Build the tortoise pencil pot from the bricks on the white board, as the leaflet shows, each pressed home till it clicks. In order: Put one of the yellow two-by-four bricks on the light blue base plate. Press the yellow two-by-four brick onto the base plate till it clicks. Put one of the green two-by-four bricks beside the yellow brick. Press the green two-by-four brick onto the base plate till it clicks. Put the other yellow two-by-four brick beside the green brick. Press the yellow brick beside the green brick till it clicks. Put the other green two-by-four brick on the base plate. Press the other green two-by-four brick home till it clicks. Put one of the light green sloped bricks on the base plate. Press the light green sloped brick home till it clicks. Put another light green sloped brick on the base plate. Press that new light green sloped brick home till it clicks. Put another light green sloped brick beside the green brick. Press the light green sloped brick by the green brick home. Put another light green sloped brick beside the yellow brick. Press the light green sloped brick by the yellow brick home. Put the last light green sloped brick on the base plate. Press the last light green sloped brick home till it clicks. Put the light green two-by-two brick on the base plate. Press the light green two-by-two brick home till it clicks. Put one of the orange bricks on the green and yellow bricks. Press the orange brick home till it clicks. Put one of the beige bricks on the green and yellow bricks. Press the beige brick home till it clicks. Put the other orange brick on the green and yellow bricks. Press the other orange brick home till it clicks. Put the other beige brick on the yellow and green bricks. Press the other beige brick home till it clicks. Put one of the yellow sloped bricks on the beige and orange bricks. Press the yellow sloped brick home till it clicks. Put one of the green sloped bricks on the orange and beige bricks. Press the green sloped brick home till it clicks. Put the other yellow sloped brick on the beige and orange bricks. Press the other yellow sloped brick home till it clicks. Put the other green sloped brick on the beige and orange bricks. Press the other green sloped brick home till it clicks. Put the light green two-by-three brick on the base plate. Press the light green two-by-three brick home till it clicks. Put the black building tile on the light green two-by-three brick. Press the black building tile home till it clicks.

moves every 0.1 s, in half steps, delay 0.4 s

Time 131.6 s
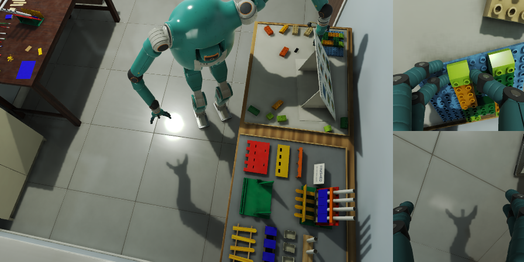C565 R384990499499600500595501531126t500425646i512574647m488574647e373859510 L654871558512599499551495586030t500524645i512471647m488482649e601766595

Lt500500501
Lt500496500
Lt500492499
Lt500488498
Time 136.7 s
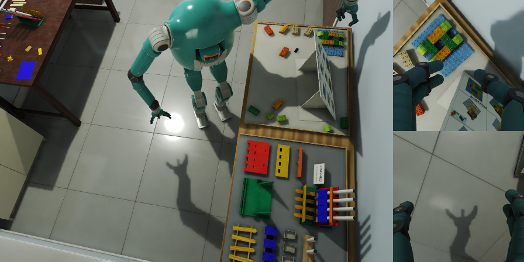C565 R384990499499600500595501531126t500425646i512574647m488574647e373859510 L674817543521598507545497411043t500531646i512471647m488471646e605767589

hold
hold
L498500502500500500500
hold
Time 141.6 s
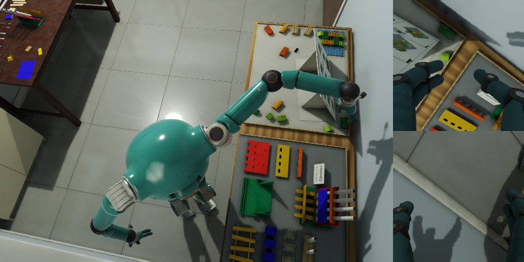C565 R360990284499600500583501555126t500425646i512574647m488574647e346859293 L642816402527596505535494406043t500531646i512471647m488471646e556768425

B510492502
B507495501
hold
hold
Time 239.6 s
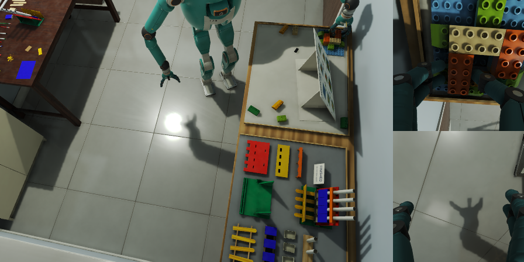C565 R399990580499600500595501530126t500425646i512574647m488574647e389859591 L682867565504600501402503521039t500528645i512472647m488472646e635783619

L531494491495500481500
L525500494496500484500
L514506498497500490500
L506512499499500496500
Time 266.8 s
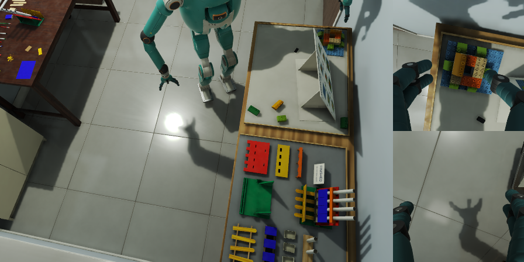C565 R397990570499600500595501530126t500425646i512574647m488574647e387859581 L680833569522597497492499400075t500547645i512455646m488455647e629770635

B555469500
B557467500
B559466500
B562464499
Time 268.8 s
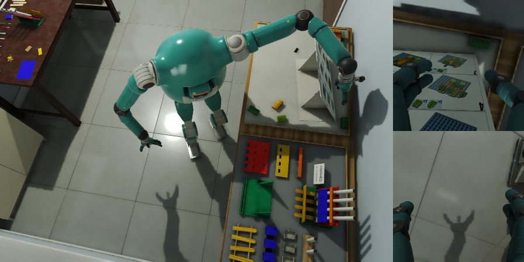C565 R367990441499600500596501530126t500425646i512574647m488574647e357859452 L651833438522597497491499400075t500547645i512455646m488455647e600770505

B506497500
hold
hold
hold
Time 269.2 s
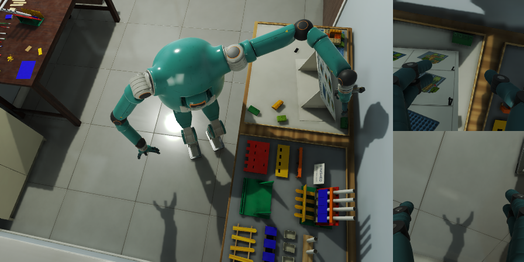C565 R364991429499600501596501530126t500425646i512574647m488574647e354859439 L648833425522597497491499400075t500547645i512455646m488455647e597770492

hold
hold
hold
hold
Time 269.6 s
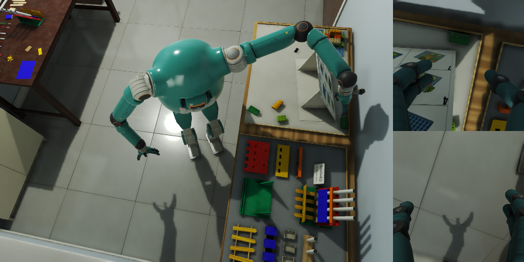C565 R364990427499600500596501530126t500425646i512574647m488574647e354859438 L647833424522597497491499400075t500547645i512455646m488455647e597770490

L512516498
L526536496
L536554495500500502500
L539562492500498502500
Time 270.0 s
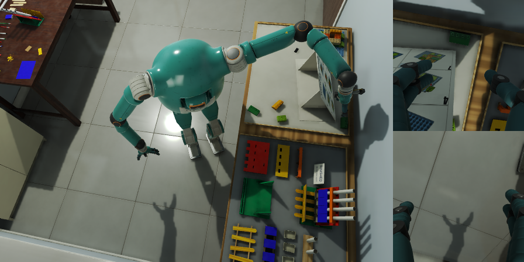C565 R364990427499600500596501530126t500425646i512574647m488574647e354859438 L647833424522597497491499400075t500547645i512455646m488455647e597770490

L540568494502498502500
L538568494502500502500
L532568495500500502500
L526564496500500502500
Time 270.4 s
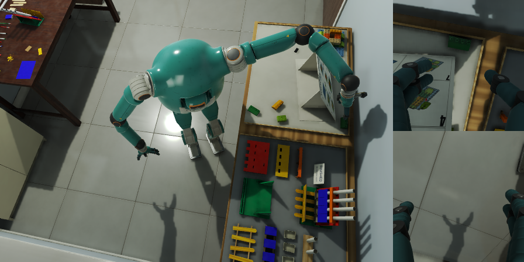C565 R364990427499600500596501530126t500425646i512574647m488574647e354859438 L653842423521598497491499400075t500547645i512455646m488455647e598771486

L518552497
L510536497
L504518499
L502506500500498500500
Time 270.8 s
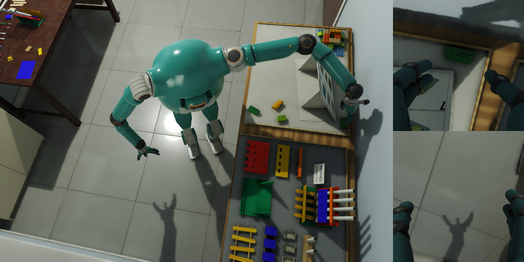C565 R364990427499600500596501530126t500425646i512574647m488574647e354859438 L660857422519598499492500400075t500547645i512455646m488455647e600776476

hold
hold
hold
Le497494496
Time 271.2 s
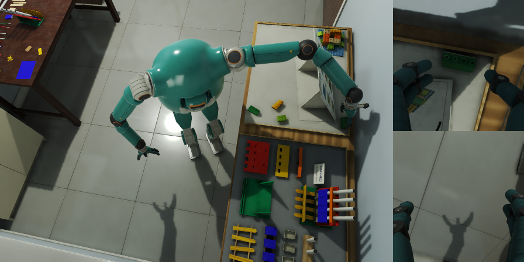C565 R364990427499600500596501530126t500425646i512574647m488574647e354859438 L662863421519598499492500400075t500547645i512455646m488455647e600780471

Le497488490
hold
Le496488488
hold
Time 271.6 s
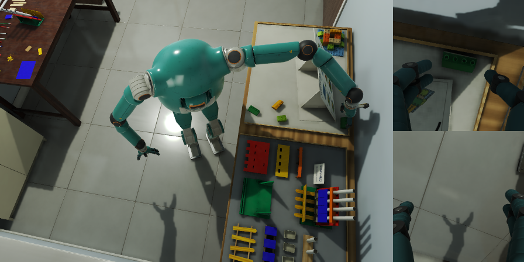C565 R364990427499600500596501530126t500425646i512574647m488574647e354859438 L662863421519598499493501400075t500547645i512455646m488455647e600780471

L500500498e496488486
Le496488486
hold
hold
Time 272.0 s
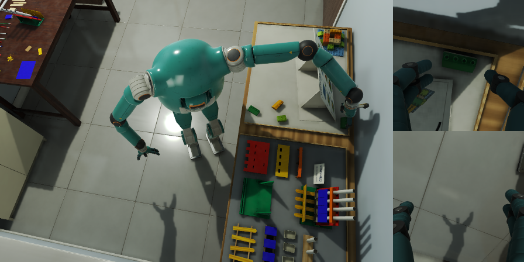C565 R364990427499600500596501530126t500425646i512574647m488574647e354859438 L662863421519598499493501400075t500547645i512455646m488455647e600778469

hold
L500500502
hold
L500502500
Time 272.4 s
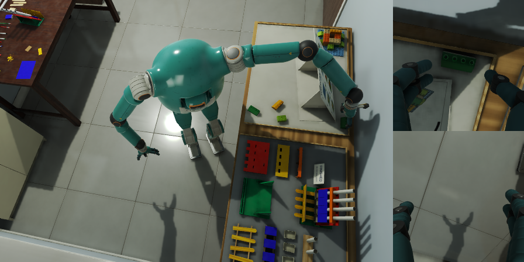C565 R364990427499600500596501530126t500425646i512574647m488574647e354859438 L662863421519598499493501400075t500547645i512455646m488455647e599775467

L502514500
L506528499498502500500
L506536499e505524493
L504538499500500500500e507528493
L500534500e501524492
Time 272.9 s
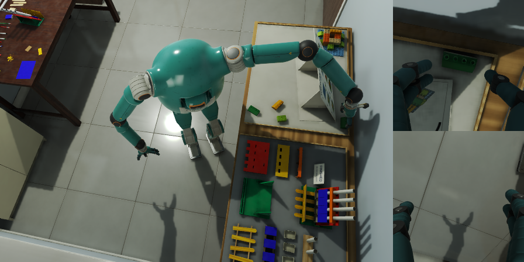C565 R364990427499600500596501530126t500425646i512574647m488574647e354859438 L662864421519598499493501400075t500547645i512455646m488455647e599775467

L500522500
L500510500
hold
hold
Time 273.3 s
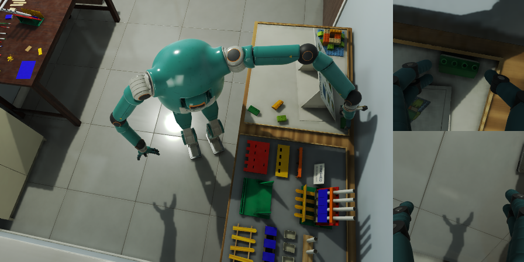C565 R364990427499600500596501530126t500425646i512574647m488574647e354859438 L663871421518598499492500400075t500547645i512455646m488455647e600780465

hold
L500502500
L502504498
L502504498
hold
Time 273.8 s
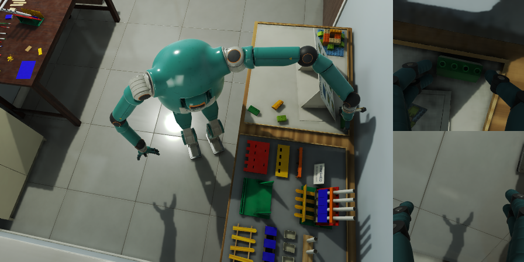C565 R364990427499600500596501530126t500425646i512574647m488574647e354859438 L663874421518598499492500400075t500547645i512455646m488455647e600782464

hold
Lt500494500i500509500
Li500517500
Li500517500
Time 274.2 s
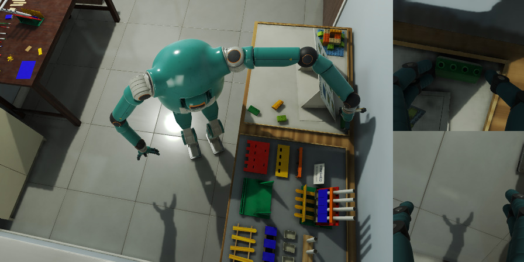C565 R364990427499600500596501530126t500425646i512574647m488574647e354859438 L663875421518598499492500400075t500547645i512455646m488455647e600782463

Li500516500
Lt500497500i500515500
Lt500493500i500516499
Lt500490500i500516498
Lt500486500i500515498
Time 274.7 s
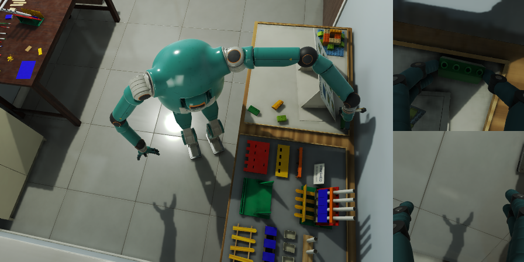C565 R364990427499600500596501530126t500425646i512574647m488574647e354859438 L663875421518598499492500400065t500543645i512466647m488455647e600782463

Lt500482499
Lt500480498
hold
hold
L497480505500498500500
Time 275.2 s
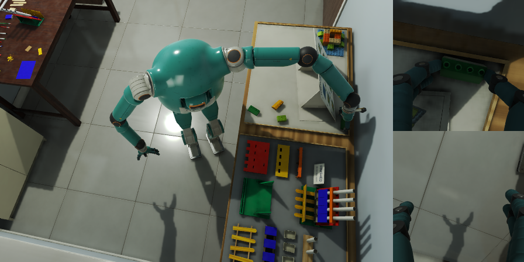C565 R364990427499600500596501530126t500425646i512574647m488574647e354859438 L663874421518598499492500400065t500544646i512469648m488455647e600782463

L493452507
L490422512500498500500
L483408519
L478404528500498500500
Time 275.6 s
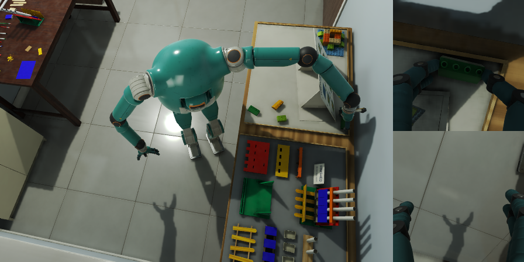C565 R364990427499600500596501530126t500425646i512574647m488574647e354859438 L663874421519598499492500400063t500541646i512467649m488455647e600782463

L476408540500496500500
L476416556
L478428568
L481446576502498502500
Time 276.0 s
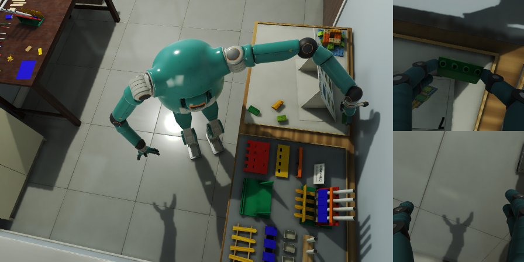C565 R364990427499600500596501530126t500425646i512574647m488574647e354859438 L661859423519598499493500400062t500539646i512465650m488455647e600775473

L485462577
L491478564500498500500e484516559
L495490545
L497498523
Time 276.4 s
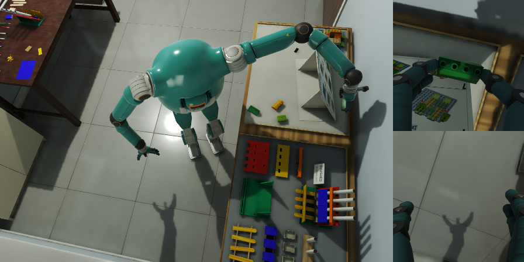C565 R364990427499600500596501530126t500425646i512574647m488574647e354859438 L656841434520598499495500400062t500539646i512465650m488455647e597772492

hold
hold
B499500500
B496503500
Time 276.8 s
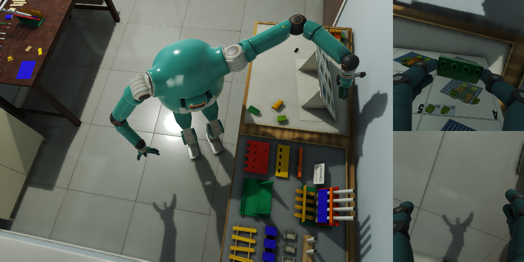C565 R364990427499600500596501530126t500425646i512574647m488574647e354859438 L654835448520598499497500400062t500539646i512465650m488455647e593775505

B489507500
B479512500
B470517500
L501500508500500500500 B463521500
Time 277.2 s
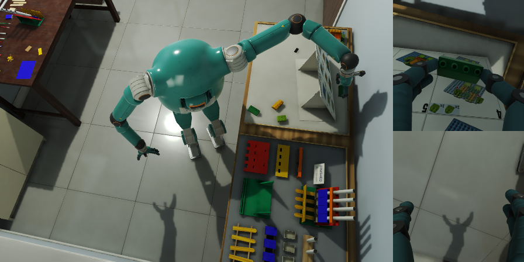C565 R364990427499600500596501530126t500425646i512574647m488574647e354859438 L654835449520598500497500400062t500539646i512465650m488455647e593775506

B457525500
B452528500
B447531500
B443533500
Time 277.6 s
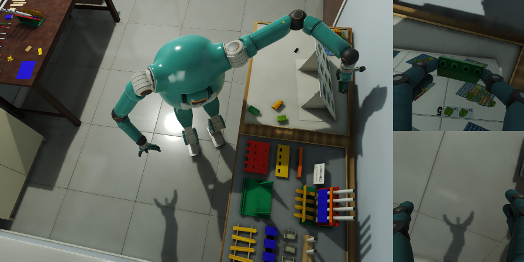C565 R366991436499600500596501530126t500425646i512574647m488574647e356859447 L656835457520598500497501400062t500539646i512465650m488455647e595775515

B442534500
B441535500
L500500498 B441535501
B441534501
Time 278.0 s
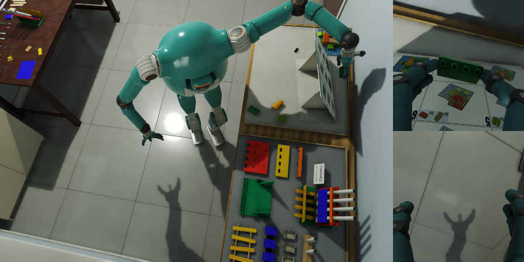C565 R372991459499600500596501530126t500425646i512574647m488574647e361859470 L661835481520598500497501400062t500539646i512465650m488455647e600775538

B445532500
B449530500
B454527500
B460523500
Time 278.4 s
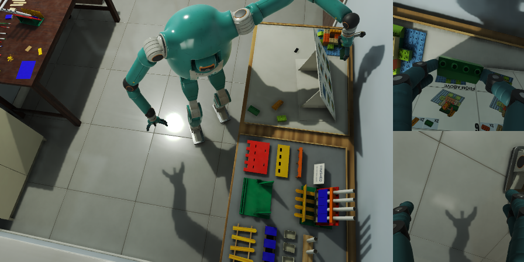C565 R378990488499600500596501530126t500425646i512574647m488574647e368859499 L668835510520598500497501400062t500539646i512465650m488455647e607775567

B467519500
B474515500
B483510500
B492505500
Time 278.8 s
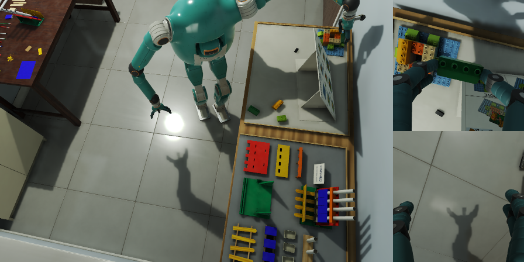C565 R384990513499600500595501530126t500425646i512574647m488574647e374859524 L674835535520598500497501400062t500539646i512465650m488455647e613775592

hold
hold
hold
hold
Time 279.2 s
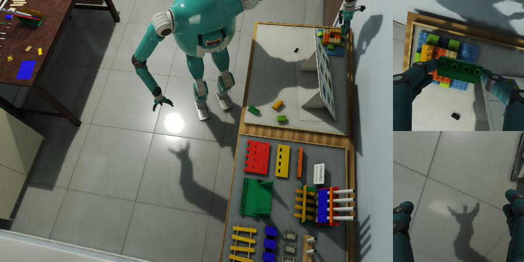C565 R387990526499600500595501530126t500425646i512574647m488574647e377859537 L677835549520598500497500400062t500539646i512465650m488455647e616775605

L499502504
L490514516
L481530533
L468548555502502500500
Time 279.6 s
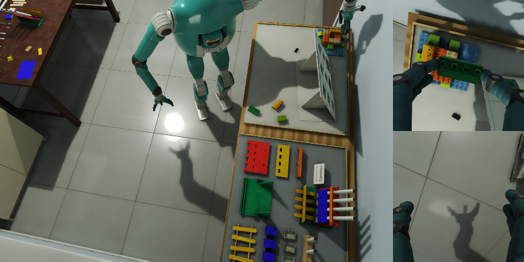C565 R388991526499600500595501530126t500425646i512574647m488574647e377859537 L677835548520598500497501400062t500539646i512465650m488455647e616775605

L460560569e467518566
L460562569502502500500e465520564
L466556558
L476546542502500500500e476494530
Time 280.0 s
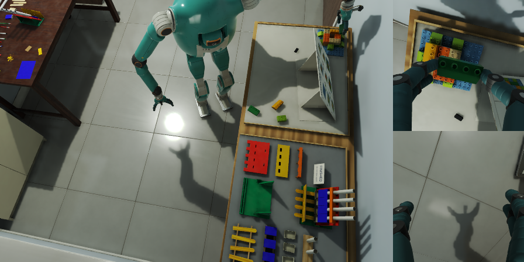C565 R388990527499600500595501530126t500425646i512574647m488574647e377859537 L675838552520598500497501400062t500539646i512465650m488455647e615775609

L486534526e488486512
L492516511e494490503
hold
hold
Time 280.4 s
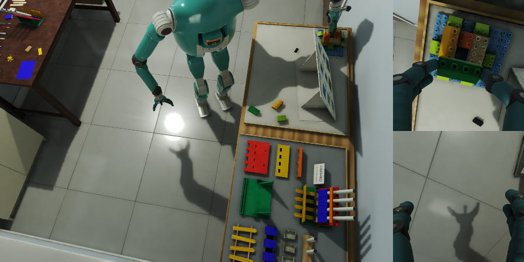C565 R387990527499600500595501530126t500425646i512574647m488574647e377859537 L667850566521598501495502400062t500539646i512465650m488455647e608779622

hold
hold
hold
L502500498
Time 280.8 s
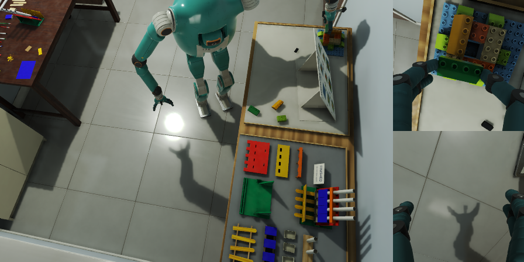C565 R388991527499600500595501530126t500425646i512574647m488574647e377859537 L665855570521598502495503400062t500539646i512465650m488455647e606777624

hold
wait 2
L500502498502502498500
L499506496
L499516496
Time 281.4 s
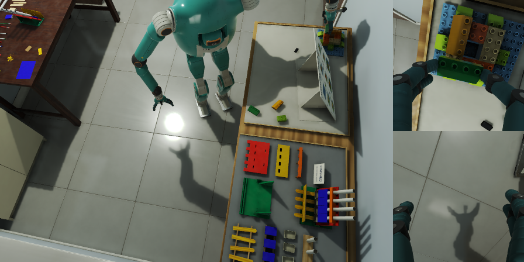C565 R388990527499600500595501530126t500425646i512574647m488574647e377859537 L665855569520598502495503400062t500539646i512465650m488455647e606777623

L502524500e506492489
L504522501e508486487
L504516499e508490487
L502510500e505494491
L500506500
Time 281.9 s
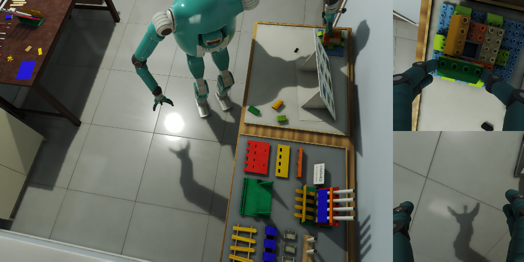C565 R388990527499600500595501530126t500425646i512574647m488574647e377859537 L665856569521598502494504400062t500539646i512465650m488455647e607777622

L500504500
L500506500
L500506500
L500504500
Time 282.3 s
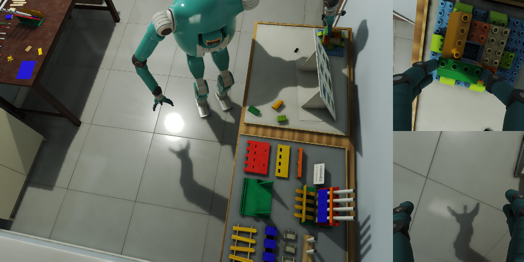C565 R388991527499600500595501530126t500425646i512574647m488574647e377859537 L666860569521598503495504400062t500539646i512465650m488455647e608774620

L500504500
hold
hold
L500506500t500501500i500510499
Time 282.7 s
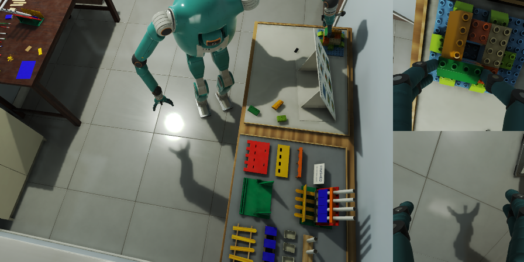C565 R388990527499600500595501530126t500425646i512574647m488574647e377859537 L666861569521598502495503400062t500539646i512464650m488455647e608774620

Lt500501500i500501500
Lt500501500i500499500m500498500
L500502500t500501500i500497500m500497500
L500496500t500503500i500496500m500495500
L500492500t500508500i500490498m500492500
L500478500t500508499i500486497m500493500
L501466504500500502500i500491498m500497500
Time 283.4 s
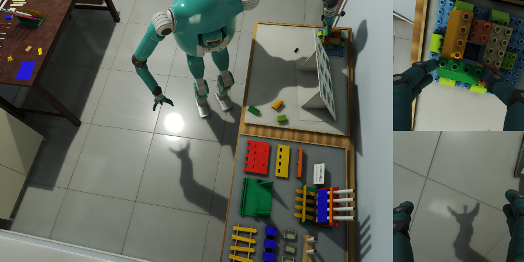C565 R387990527499600500595501530126t500425646i512574647m488574647e377859537 L666862569522598502495504400065t500541646i512463650m488454647e608774620

L503468518503500508500m500502500
L505478532506498515500t500501500i500500499m500505500
L508490543509498523500i500501499m500505500e509506491
L509498549510500527500
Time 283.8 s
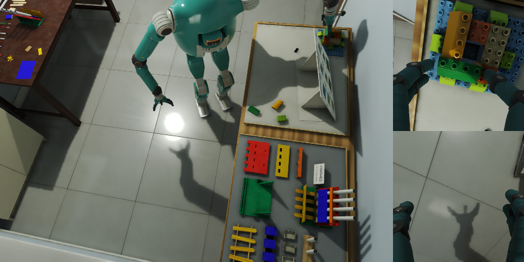C565 R388990527499600500595501530126t500425646i512574647m488574647e377859537 L666860569521598502494503400078t500547646i512455648m488447647e608774620

L506502540507500519500
L503506522504500512500
L501512510
L500516502
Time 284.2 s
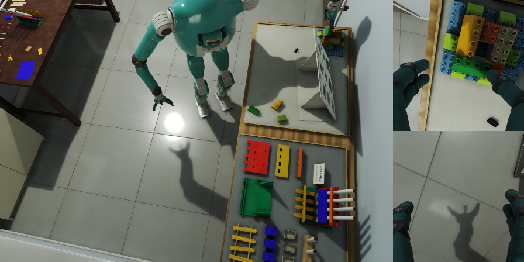C565 R387990527499600500595501530126t500425646i512574647m488574647e377859537 L666855575511599507495507400081t500549645i512451647m488450647e608774620

L500520500502500500500
L500524498
L502530500
L502532502
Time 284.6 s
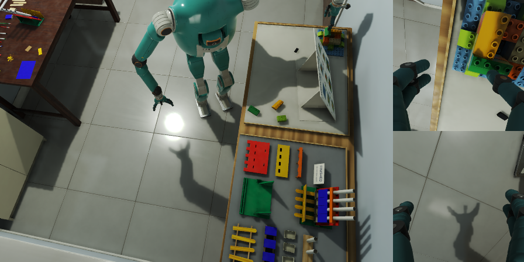C565 R387990527499600500595501530126t500425646i512574647m488574647e377859537 L667856581501600510494510401081t500550645i512452647m488452647e610774618

L504530501
Lt500504502
L503526504t500505502
L501526504t500506502
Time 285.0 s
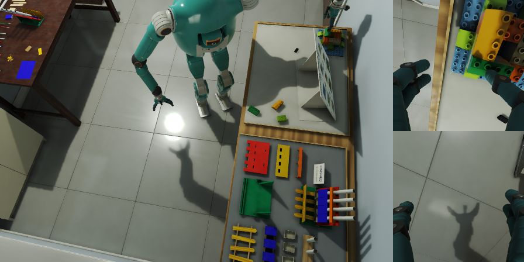C565 R387991527499600500595501530126t500425646i512574647m488574647e377859537 L667858580501600508494509401078t500547645i512452647m488452647e610774617

Lt500507502
L500526502
Lt500508502
hold
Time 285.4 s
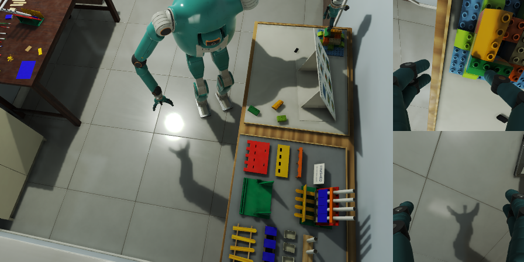C565 R387991527499600500595500530126t500425646i512574647m488574647e377859537 L667859580501600506494506400077t500546644i512452647m488452647e610775618

L500524502t500509502
L502510502
L502492502t500509501
L502474498t500508500e502498498
L502460498
L500470500t500499499
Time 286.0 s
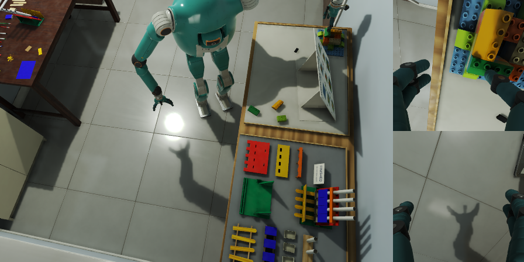C565 R387991527499600500595500530126t500425646i512574647m488574647e377859537 L667859581502600506494506400078t500547646i512452647m488452647e609775618

Lt500495499
Lt500494499
hold
hold
